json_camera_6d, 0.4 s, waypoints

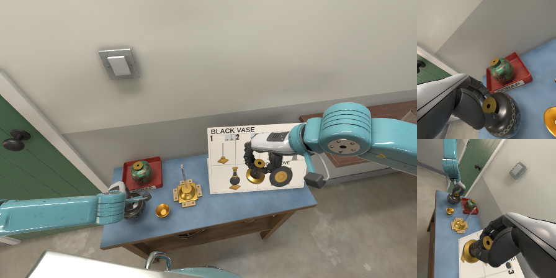R 134 72 479, 0 66 75, -78 -47 41, 20, tips 15 28 124, 25 63 125, 5 63 126. L -295 227 657, 0 65 76, 59 61 -53, 31, tips 15 -24 124, 24 -69 125, 6 -70 125. Base. Camera 1494, 0 -66 -76
{"right": {"position": [0.134, 0.072, 0.479], "rotation": [-0.628, 0.586, -0.512, -0.778, -0.474, 0.412], "gripper": 0.020, "thumb": [0.015, 0.028, 0.124], "index": [0.025, 0.063, 0.125], "middle": [0.005, 0.063, 0.126]}, "left": {"position": [-0.295, 0.227, 0.657], "rotation": [0.810, -0.447, 0.379, 0.586, 0.613, -0.530], "gripper": 0.031, "thumb": [0.015, -0.024, 0.124], "index": [0.024, -0.069, 0.125], "middle": [0.006, -0.070, 0.125]}, "base": [0.000, 0.000, 0.000]}

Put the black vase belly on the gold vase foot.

{"right": {"position": [0.134, 0.072, 0.479], "rotation": [-0.628, 0.586, -0.512, -0.778, -0.474, 0.412], "gripper": 0.006, "thumb": [0.018, 0.061, 0.110], "index": [0.020, 0.043, 0.117], "middle": [0.005, 0.049, 0.119]}, "left": {"position": [-0.263, 0.170, 0.608], "rotation": [0.894, -0.341, 0.290, 0.448, 0.677, -0.584], "gripper": 0.016, "thumb": [0.018, -0.058, 0.111], "index": [0.022, -0.052, 0.120], "middle": [0.006, -0.051, 0.118]}, "base": [0.000, 0.000, 0.000]}
